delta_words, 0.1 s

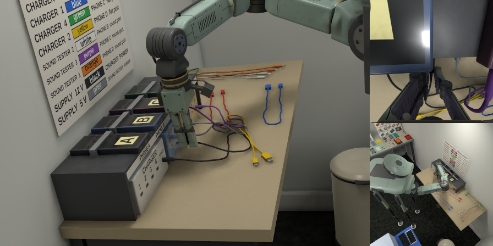R -78 507 1143, 3 99 10, 27 -11 96, 9. Base. Camera 1360, -6 38 92, 99 17 0

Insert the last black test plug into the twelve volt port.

R left 3 down 4 away 1 tipaway 0 close 9
